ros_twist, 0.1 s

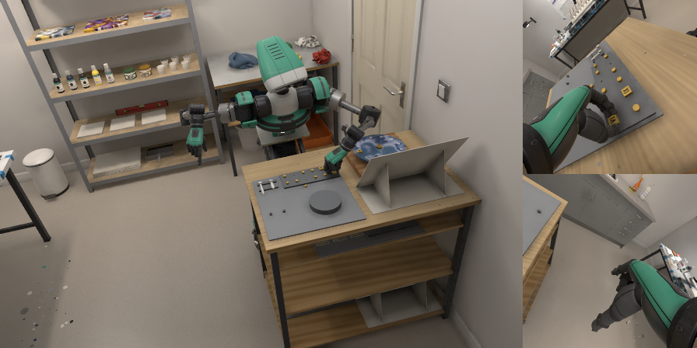R 400 -475 177, -1 0 -100, 94 -35 0, 70, tips 15 -12 123, 16 102 125, 6 44 74, -10 40 66, -22 39 60. L 544 116 35, -1 0 -100, 1 100 0, 16, tips 15 -28 124, 24 -59 126, 7 -60 125, -9 -41 58, -21 -41 53. Base. Camera 2097 -416 1246, -80 10 -59, 21 97 -12

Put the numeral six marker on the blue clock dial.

right_twist: {linear: {x: 0.000, y: 0.000, z: 0.000}, angular: {x: 0.00, y: 0.00, z: 0.00}}
right_gripper: {position: 0.070}
right_thumb: {thumb_x: 0.000, thumb_y: 0.000, thumb_z: 0.000}
right_index: {index_x: 0.000, index_y: 0.000, index_z: 0.000}
right_middle: {middle_x: 0.000, middle_y: 0.000, middle_z: 0.000}
right_ring: {ring_x: 0.000, ring_y: 0.000, ring_z: 0.000}
right_little: {little_x: 0.000, little_y: 0.000, little_z: 0.000}
left_twist: {linear: {x: -0.005, y: 0.004, z: 0.106}, angular: {x: 0.00, y: 0.00, z: 0.00}}
left_gripper: {position: 0.001}
left_thumb: {thumb_x: 0.000, thumb_y: 0.000, thumb_z: 0.000}
left_index: {index_x: 0.000, index_y: 0.000, index_z: 0.000}
left_middle: {middle_x: 0.000, middle_y: 0.000, middle_z: 0.000}
left_ring: {ring_x: -0.004, ring_y: -0.008, ring_z: -0.010}
left_little: {little_x: -0.003, little_y: -0.008, little_z: -0.010}
cmd_vel: {linear: {x: 0.000, y: 0.000}, angular: {z: 0.00}}
